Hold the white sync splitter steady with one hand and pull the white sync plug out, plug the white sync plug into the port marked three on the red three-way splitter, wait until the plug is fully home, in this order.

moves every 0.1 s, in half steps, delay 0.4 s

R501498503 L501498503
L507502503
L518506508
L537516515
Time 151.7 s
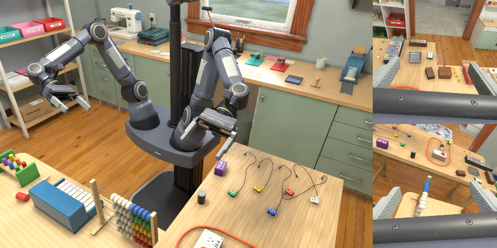C534 R401631464577538449465458416110e400584555 L510620394444532424419496558110e533578513

L560524518503498499495
L577534524503496497500
L586538528504496495496
L592540530504496495500
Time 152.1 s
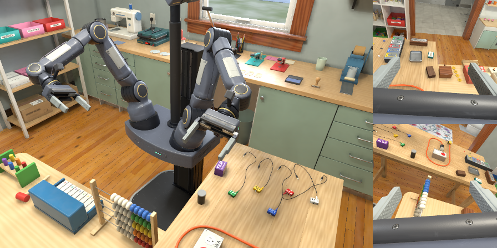C534 R401631464577538449465458416110e400584555 L513621395443532424419496558110e533578513

L592540529504496495497
L592542529506496496500
L592542529506496496497
L591540528504496495500
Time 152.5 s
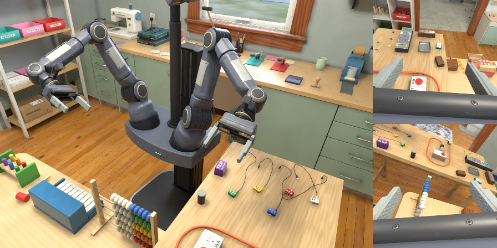C534 R401631464577538449465458416110e400584555 L533630401447536423417496556101e532577510

L589540527504496495497
L591540528505496498500
L592540529505496498496
L592542529504494495500
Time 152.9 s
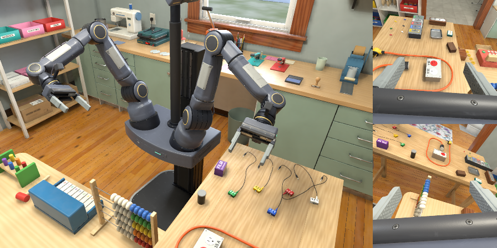C534 R401631464577538449465458416110e400584555 L550638407450540423416497554095e533577503

L592542530504494495497
L592542530504496495500
L592542529504496495497e554550419
L592542529506496496500
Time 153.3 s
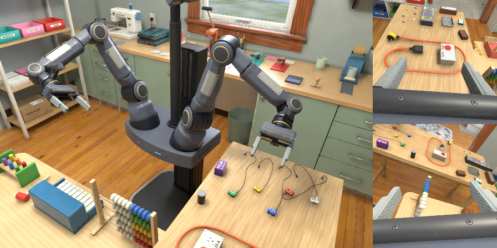C534 R401631464577538449465458416110e400584555 L570647413453544423414497551088e537579487

L590540530505496498496
L592540530503494497500
L590540530504494495497e569558483
L590542530504496495500e571554504
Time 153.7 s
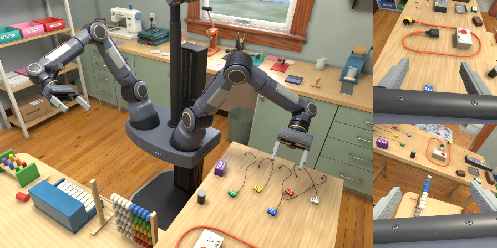C534 R401631464577538449465458416110e400584555 L591657419457548424412498548082e547588467

L586544528504496495497e570552516
L581556524504494495500e564556514
L568568515504494495500e556562503
L546580505504494495500
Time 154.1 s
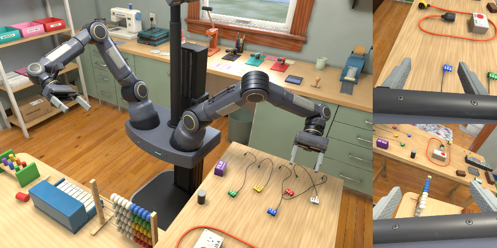C534 R401631464577538449465458416110e400584555 L613667426461553424411498545075e565604459

L522580495
L508564493501498498500
L501544494501498498497
L497520497501498498497
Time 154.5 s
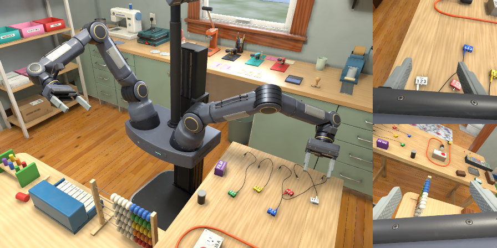C534 R402631464577538449465458416110e400584555 L627680429464556425409499542072e576614461

L498506499
R499500502
hold
hold
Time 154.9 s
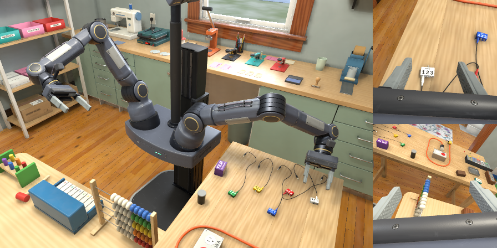C534 R402631464577538449465458416110e400584555 L629692428466557425409500541072e581623460

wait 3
L498496504
hold
L498496504
hold
hold
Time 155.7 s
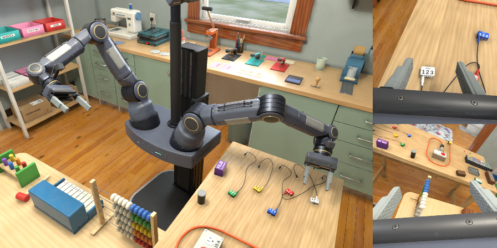C534 R402631464577538449465458416110e399584555 L629693427467557425409500541069e580623459

L499500502500500500497
L501506498
L502516495
L503530488500500500487
L506542483500500500477
L504544482
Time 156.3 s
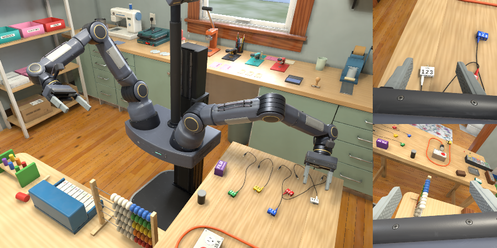C534 R402631464577538449465458416110e399584555 L629693427467557425409500541066e581623459

L502540486
L498528490
L496518494
L498508499
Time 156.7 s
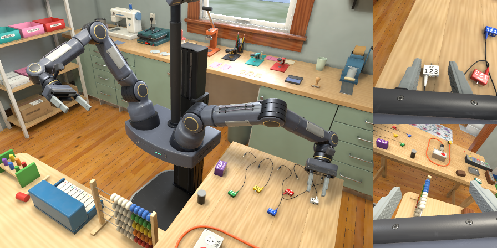C534 R402631464577538449465458416110e399584555 L630701424466557425409499541043e582627458

hold
hold
L499498502500500500460
L499498502500500500460
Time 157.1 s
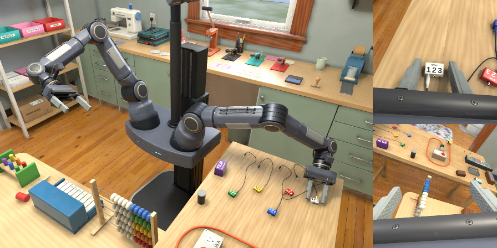C534 R402631464577538449465458416110e399584555 L630707422466557425409500541043e584632457

L499498502500500500460
hold
L499498502498500499460
hold
L499498502500500500500
hold
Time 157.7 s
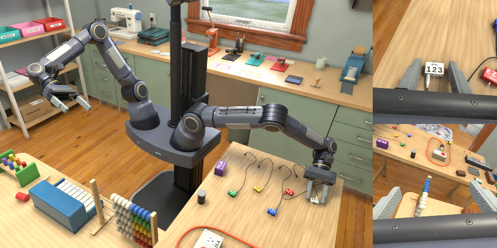C534 R402631464577538449465458416110e399584555 L630707422466557425409500541033e584632457

hold
hold
hold
hold
R512498499 L499484502
